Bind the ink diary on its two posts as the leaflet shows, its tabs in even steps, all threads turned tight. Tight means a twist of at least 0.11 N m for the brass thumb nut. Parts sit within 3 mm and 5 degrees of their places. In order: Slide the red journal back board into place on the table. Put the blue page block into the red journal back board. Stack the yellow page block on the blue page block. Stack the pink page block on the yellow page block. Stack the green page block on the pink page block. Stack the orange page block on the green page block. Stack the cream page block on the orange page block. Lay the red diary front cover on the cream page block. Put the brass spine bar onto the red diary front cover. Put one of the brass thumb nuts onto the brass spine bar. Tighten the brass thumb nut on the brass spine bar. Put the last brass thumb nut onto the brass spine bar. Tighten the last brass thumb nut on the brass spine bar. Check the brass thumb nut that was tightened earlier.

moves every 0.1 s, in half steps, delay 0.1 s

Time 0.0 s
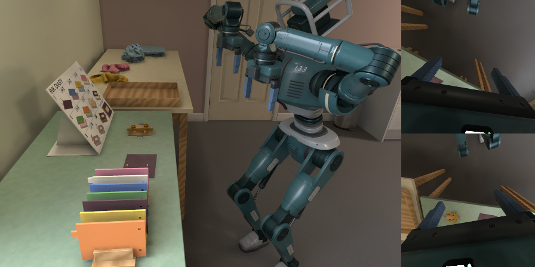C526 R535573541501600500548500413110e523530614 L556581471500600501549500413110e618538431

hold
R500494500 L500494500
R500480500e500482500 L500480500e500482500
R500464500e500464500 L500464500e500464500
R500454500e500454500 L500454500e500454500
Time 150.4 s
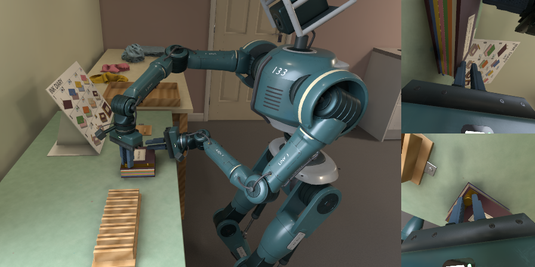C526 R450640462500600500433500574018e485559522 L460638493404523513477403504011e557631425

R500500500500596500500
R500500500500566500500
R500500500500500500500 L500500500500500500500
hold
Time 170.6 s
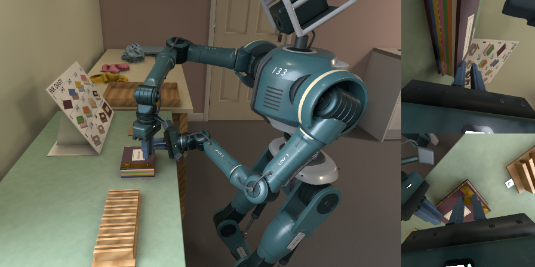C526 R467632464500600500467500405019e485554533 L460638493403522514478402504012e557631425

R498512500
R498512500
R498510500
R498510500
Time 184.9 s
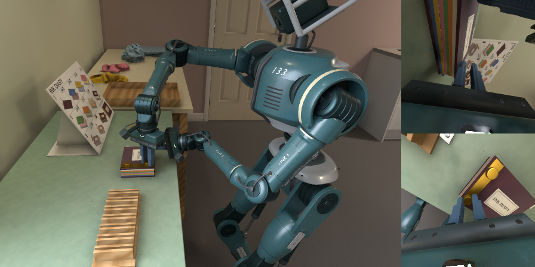C526 R467640464500600501427499568019e485556531 L460638493403521513479402503012e557631425

R498500498498612502500
R498500498498612502500
R498500498496612501500e501488496
R498500498496612501500
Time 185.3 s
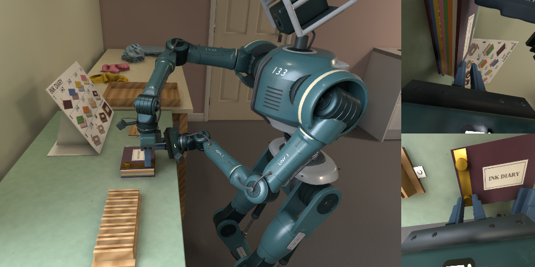C526 R467640464499600500501500600019e485554530 L460638493403521514479402503012e557631425

R498500498498612500500
R498500498498612500500
R498500500498612502500
R498500500496612501500
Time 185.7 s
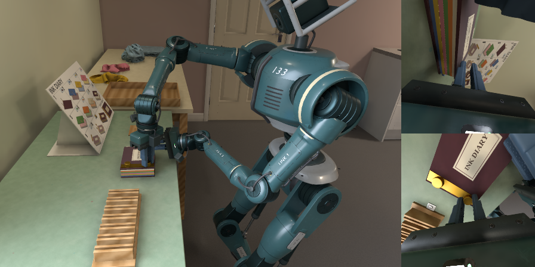C526 R467640464499600501575500566019e485552529 L460638493403521514479402504012e557631425

R498500500496612501500e503484496
R498500500498604500500
R500500500500566500500
hold
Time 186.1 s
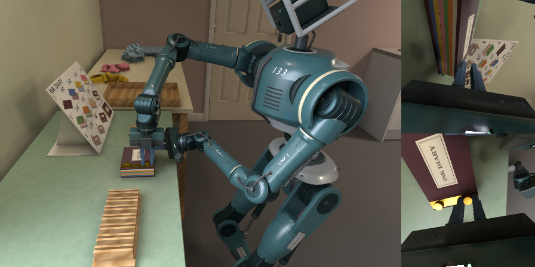C526 R466640464499600500600501506019e485550528 L460638493403521514479402503012e557631425

hold
hold
R500500500500500500510
hold
hold
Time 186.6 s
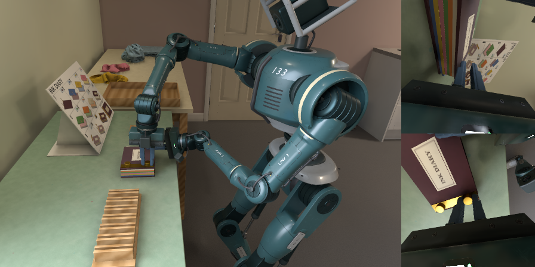C526 R467640464499600500600500502027e486550528 L460638493403521514479402503012e557631425

hold
R498502500500474500500
R498502500500430500500
R500502502502400500500
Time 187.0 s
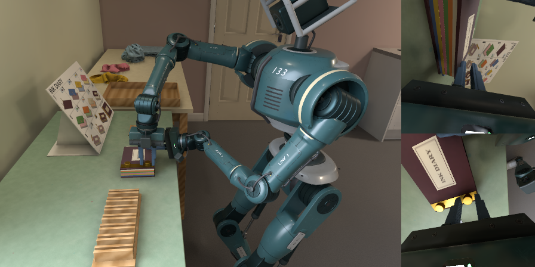C526 R467640464499600500599501516029e485551528 L460638493403521514479402503012e557631425

R500500502502390500500
R498500500502388500500
R498502500502388498500
R500502500502390498500
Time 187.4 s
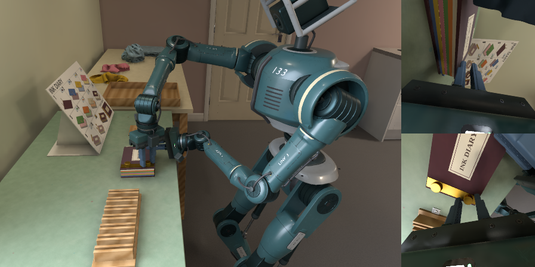C526 R467640464499600500556500583029e485554530 L460638493403521514479402503012e557631425

R500500500500390500500e500500502
R500500500500388500500
R500500500502388498500
R500502502502388498500
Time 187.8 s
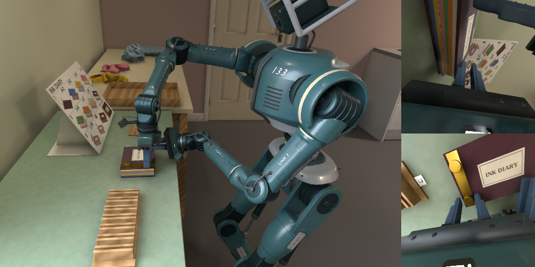C526 R467640464499600500476500597029e485555530 L460638493403521514479402503012e557631425

R498502500502388500500
R498500500502388500500
R500500500502388498500
R500500500500388498500
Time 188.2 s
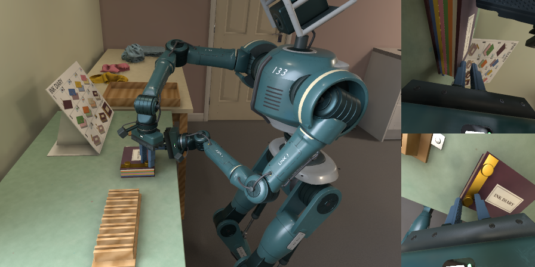C526 R467640464500600501412499548029e485557531 L460638493403521514479402503012e557631425

R498502502500388500500
R498500502502388500500e500500500
R500500500502388498500
R500500498502388498500
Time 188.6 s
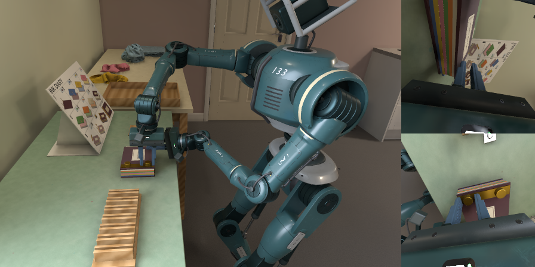C526 R467640464499600501406500467029e485558531 L460638493403521514479402503011e557631425

R498502500500390500500
R498502502500388500500
R500500502502388498500e500500500
R500500500502388498500
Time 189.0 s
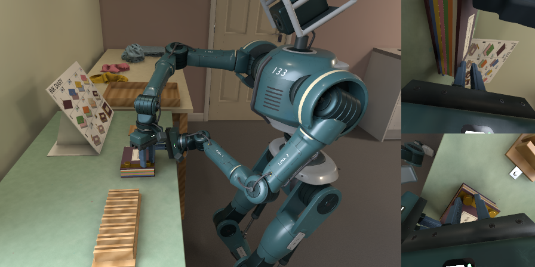C526 R466640464499600500461500408029e485559532 L460638493403521514479402503012e557631425

R498500498502390500500
R500502500502388500500
R500502500502388498500
R500500500502388498500e500500500
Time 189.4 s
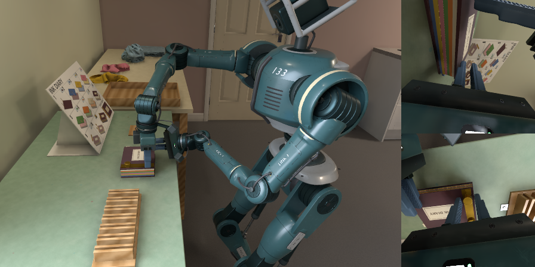C526 R467640464499600501532501405029e485560532 L460638493403521514479402503012e557631425

R498500500502388500500
R500500500500414500500
R500502502500458498500
R498500500500488500500
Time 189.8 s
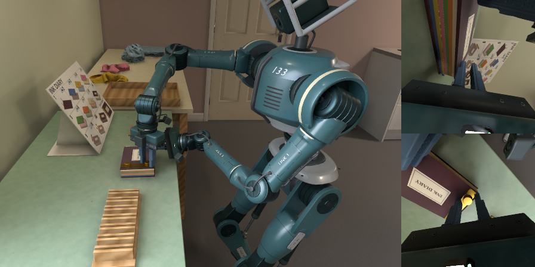C526 R467640464499600500590501457029e485560533 L460638493403521514479402503012e557631425

hold
R500500500500500500484
hold
hold
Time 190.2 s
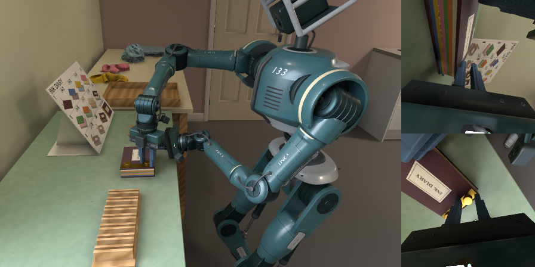C526 R467640464499600500591501459024e485560533 L460638493403521514479402503012e557631425

hold
hold
R500502500500500500491
R500502500500526500500
R500502500500570500500
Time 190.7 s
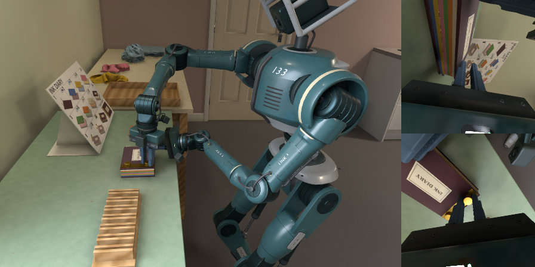C526 R466640464499600500591501459019e485560533 L460638493403521514479402503012e557631425

R500502500498600500500e500494498
R500502500498610500500
R500502500498612500500
R500502500498612500500
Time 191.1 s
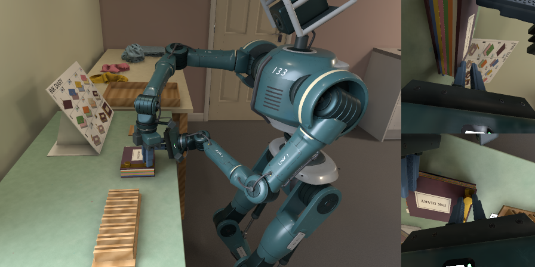C526 R466640464499600501538501408019e485559532 L460638493403521514479402503012e557631425

R500502500498612502500
R500502500498612502500e500492498
R500502498498612500500
R500502498496614499500
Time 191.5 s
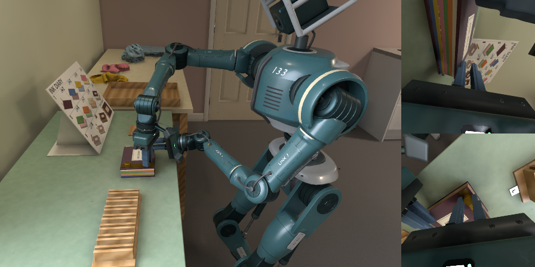C526 R466640464499600502457501410019e485558531 L460638493403521514479402503012e557630425

R500502498496612501500
R500502498498612502500
R500502498498612502500e501492496
R500502498498612502500
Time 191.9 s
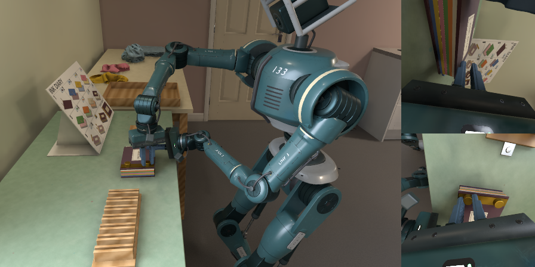C526 R466640464500600502404500471019e485557531 L460638493403521514479402504012e557631425

R500502498498612502500
R500500498498612502500
R500500498498612502500
R498502498498612502500
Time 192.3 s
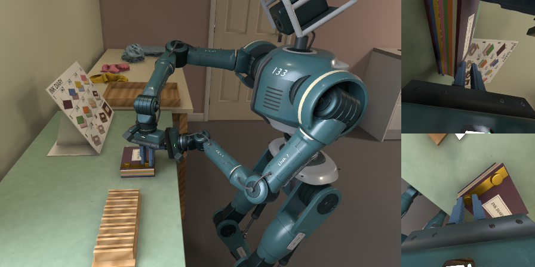C526 R467640464500600501414499552019e485557531 L460638493403521514479402503012e557631425

R498500498498612502500e501488496
R498500498498612502500
R498500498498612502500
R498500498498612502500
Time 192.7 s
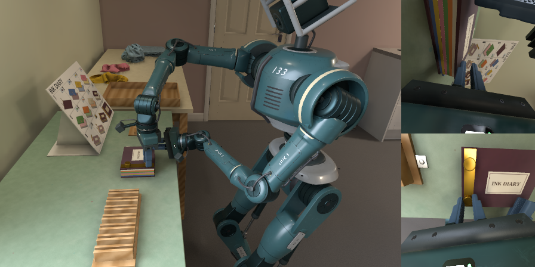C526 R467640464500600501480499598019e485555530 L460638493403521514479402503012e557630425

R498500498498612502500
R498500498496612501500e501488494
R498500498496612501500
R498500498498612502500
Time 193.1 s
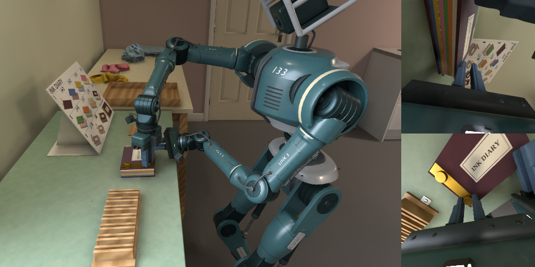C526 R467640464500600501560500580019e485553529 L460638493403521514479402504011e557631425

R498500498498612502500
R500500498496612501500
R500500500498586502500
R500500500498542500500
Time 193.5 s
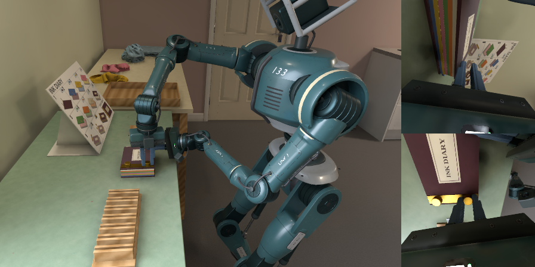C526 R466640464499600500599501512019e485551528 L460638493403521514479402504012e557631425

hold
R500500500500502500500
hold
hold
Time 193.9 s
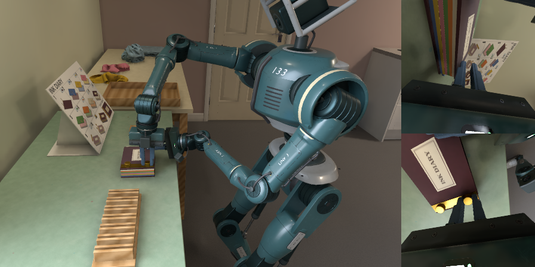C526 R466640464499600500600501501019e485551529 L460638493403521514479402503012e557631425

R500500500500500500511
hold
hold
R498502500
R498502500500474500500
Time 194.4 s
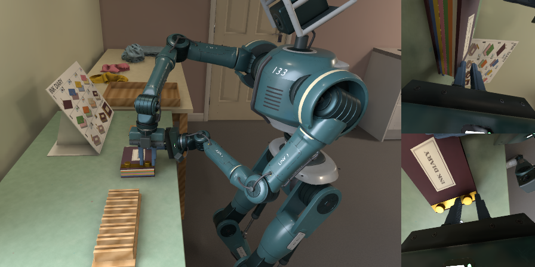C526 R467640464499600500600501501030e485551528 L460638493403521514479402503012e557631425

R498502500502430500500
R500500500502400500500e500504502
R500500500502390500500
R500500502502388498500
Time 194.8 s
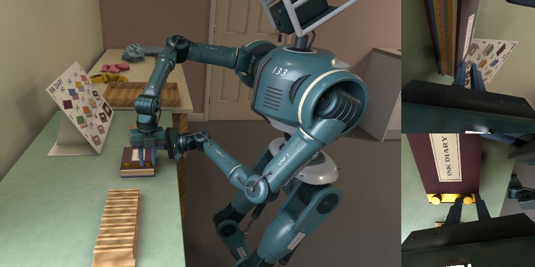C526 R467640464499600500590501544030e485552529 L460638493403521514479402503012e557631425

R498502502502388498500
R498502502500388500500
R498500500500388500500
R500500500502388498500
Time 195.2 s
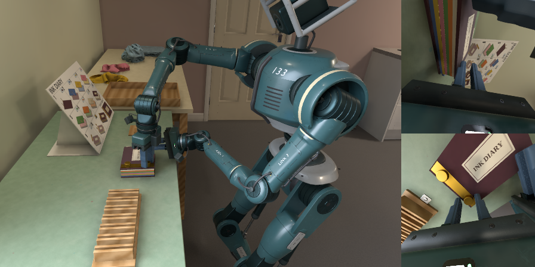C526 R466640464499600500518500598030e485555531 L460638493403521514479402503012e557631425

R500500500502388500500e499502496
R500502500502388500500
R500500500502386500500
R498502500502388498500
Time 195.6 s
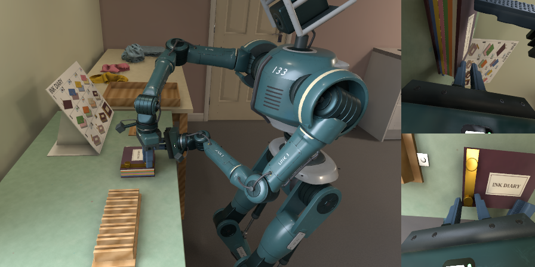C526 R467640464499600501439499579030e485556531 L460638493403521514479402503012e557630425

R498500500502388498500
R500500500500388500500
R500500502500388500500
R500502502502388498500
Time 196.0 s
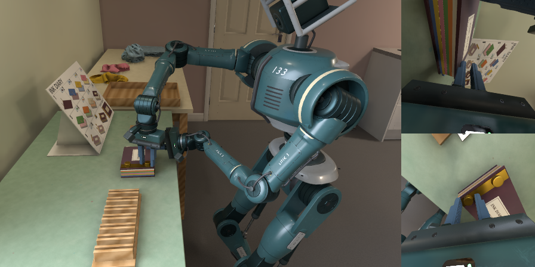C526 R467640464499600500402499518030e485557531 L460638493403521514479402503012e557630425

R498502500502388498500e500500498
R498502500502388500500
R500500500502388500500
R500500500502390498500
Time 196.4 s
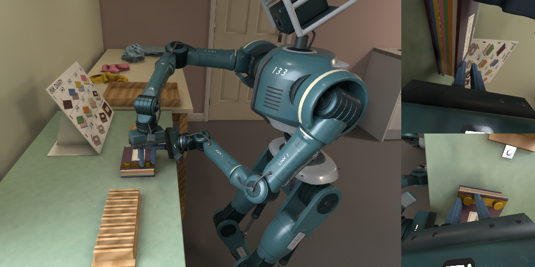C526 R466640464499600501427500431030e485558532 L460638493403521514479402503012e557631425

R500500500502388498500
R498500500502388500500
R500500500500388500500
R500502500502388498500e500496498
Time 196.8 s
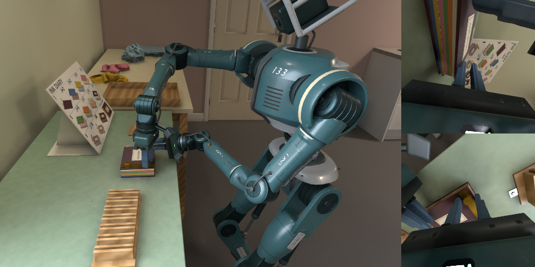C526 R466640464499600501502501400030e485560533 L460638493403521514479402503012e557631425

R500502500502388498500
R498500500502388500500
R498500502502388500500
R500500500502414498500
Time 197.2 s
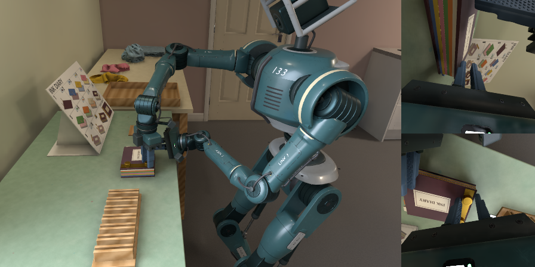C526 R466640464499600500575501434030e485560532 L460638493403521514479402503012e557631425

R500502500500458498500
R500502500500488500500
hold
R498500500500500500483
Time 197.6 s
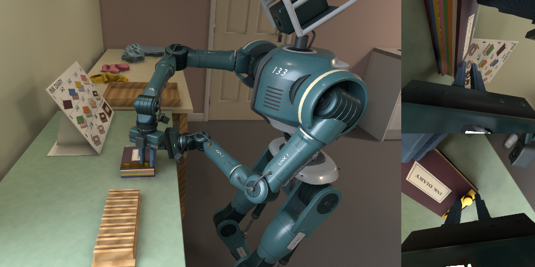C526 R467640464499600500591501459030e485560533 L460638493403521514479402503012e557631425

hold
R500500500
hold
hold
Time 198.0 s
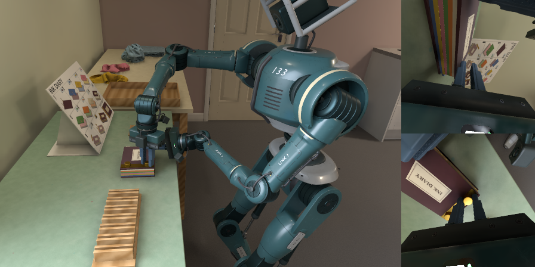C526 R466640464499600500591501459019e485560533 L460638493403521514479402503012e557631425

hold
R500500500500526500490
R500500500500570500500
R500500500498600500500
R500500500498610502500e500490498
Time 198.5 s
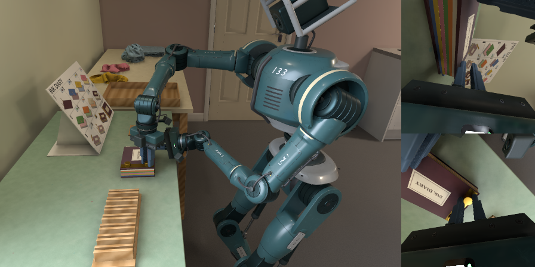C526 R466640464499600501573501431019e485560532 L460638493403521514479402503012e557631425

R500500500498612502500
R500500500498612500500
R500500500498612500500
R500500498498612500500
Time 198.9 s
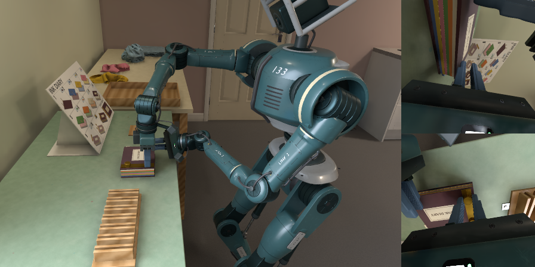C526 R466640464499600501509501400019e485559532 L460638493403521514479402503012e557630425

R500500498496612501500
R500500498496612501500e500490498
R500500498496612501500
R500500498498612502500
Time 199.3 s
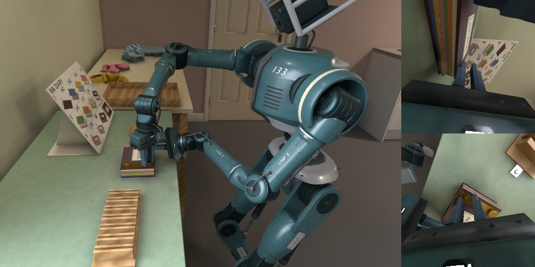C526 R466640464499600501432501427019e485558531 L460638493403521514479402504011e557631425

R500500498498612502500
R500500498496612501500
R500500498496612501500
R498500498498610502500
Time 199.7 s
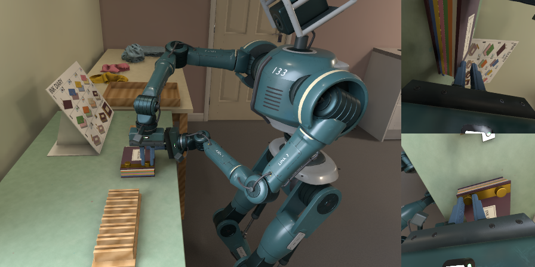C526 R467640464500600501401500512019e485557531 L460638493403521514479402504012e557631425

R498500498498610502500
R498500498498612502500e501488496
R498500498498612502500
R498500498498612502500
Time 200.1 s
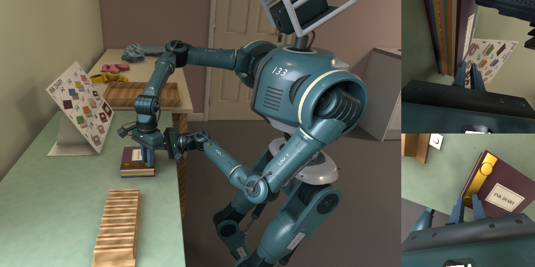C526 R467640464500600501442499581019e485556531 L460638493403521514479402504012e557630425

R498500498498612502500
R498500498498612502500
R498500498498614502500e501490494 L500508498
R498500498496614501500
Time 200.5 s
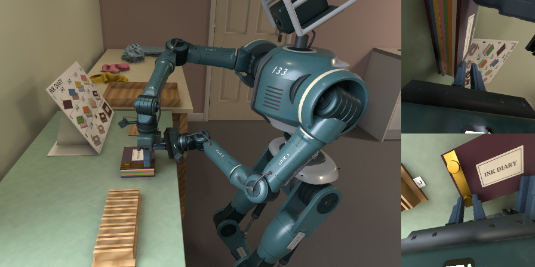C526 R467640464499600501521499598019e485554530 L460638493403521514479402504012e557631425

R498500500496596501500
R498500500498566500500
R498500500498546500500
R498500500498538500500
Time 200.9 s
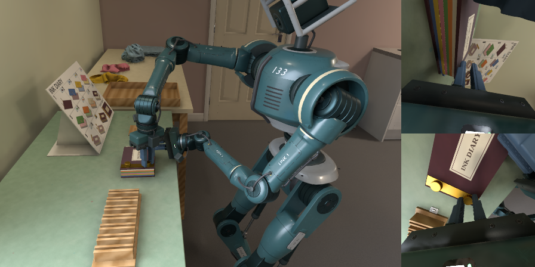C526 R467640464499600500574500568019e485553529 L460638493403521514479402503012e557631425

R498500500500536500500
R498500500500538502500
R498500500500538502500e501492494
R500500500498538500500
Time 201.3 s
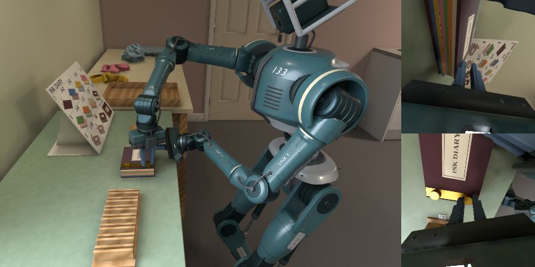C526 R467640464499600501589500545019e485552529 L460638493403521514479402503012e557631425

R500500500498538500500
R500500500500538500500
R500500500500536500500
R500500500500536502500
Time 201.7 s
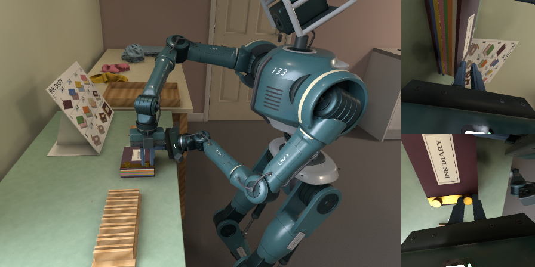C526 R466640464500600500598500522019e485552529 L460638493403521514479402504012e557631425

R500500500500528502500
R500500500500514500500
hold
hold
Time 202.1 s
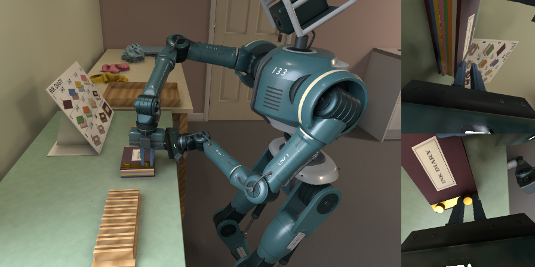C526 R466640464499600501600501503019e485551528 L460638493403521514479402504012e557631425

R500500500500500500510
hold
hold
hold
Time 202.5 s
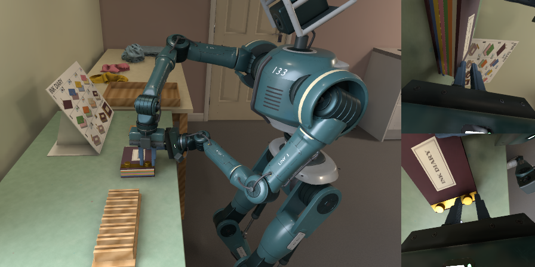C526 R467640464499600501600501502029e485551528 L460638493403521514479402504012e557631425

R498502500500478500500
R498502500500436500500
R500500500502406498500
R500500500502398498500e500504502
